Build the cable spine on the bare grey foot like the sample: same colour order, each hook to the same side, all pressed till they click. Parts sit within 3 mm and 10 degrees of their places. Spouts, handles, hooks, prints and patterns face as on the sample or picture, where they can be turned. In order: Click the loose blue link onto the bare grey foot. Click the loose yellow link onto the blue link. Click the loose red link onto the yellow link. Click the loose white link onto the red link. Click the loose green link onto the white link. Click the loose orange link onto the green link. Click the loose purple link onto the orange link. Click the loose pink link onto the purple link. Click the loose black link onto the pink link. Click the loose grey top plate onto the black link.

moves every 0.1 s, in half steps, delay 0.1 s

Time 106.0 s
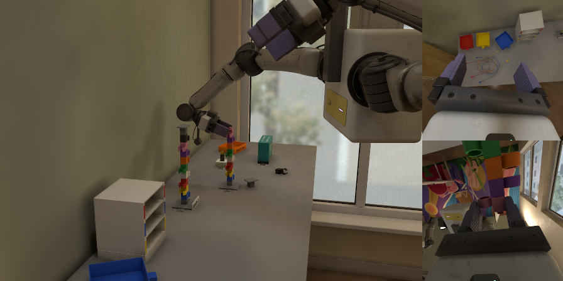C515 R518606676590536476526501597047e539537684 L523515457424563517541526587094e616521403

hold
hold
R500496500501500496513
hold
hold
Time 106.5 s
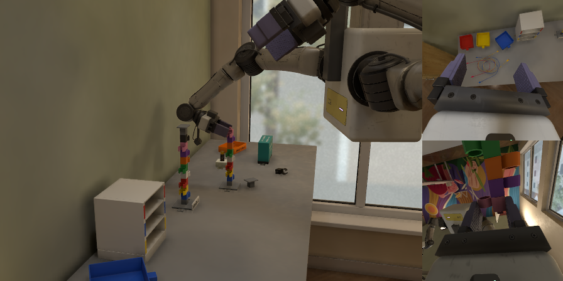C515 R518606676590536476526500597047e539537683 L523515457424563517541526587094e616521403

hold
hold
R500502500
R500502500
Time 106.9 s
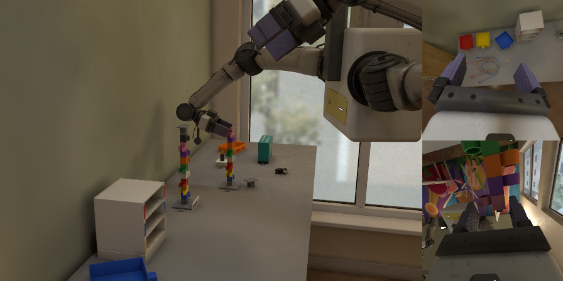C515 R518606676591535476526500597060e539537683 L523515457424563517541526587094e616521403

R497494501
R493484501500502500500
R491470501503504503500e504474501
R491462501506508507500e510462506
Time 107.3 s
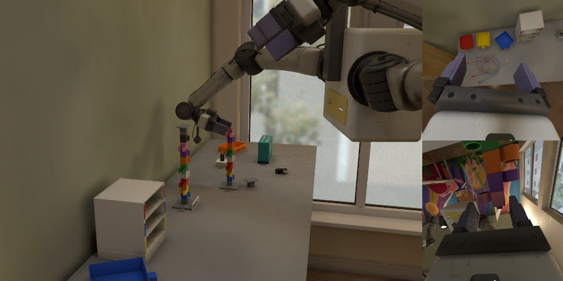C515 R517601676590536475528499596060e539535684 L523515457424563517541526587094e616521403

R496460500509512510500e530468521
R504466500512518513500e550484537
R518476499515522517500e568490546
R526486500520524519500e581498550
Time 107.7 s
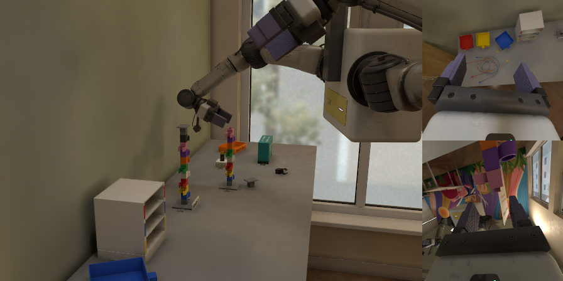C515 R518595676583547468539494592060e549530690 L523515457424563517541526587094e616521403

R532494502523524518500e592514550
R535498505525524519500e596518545
R537504510525522519500
R537506515525522519500
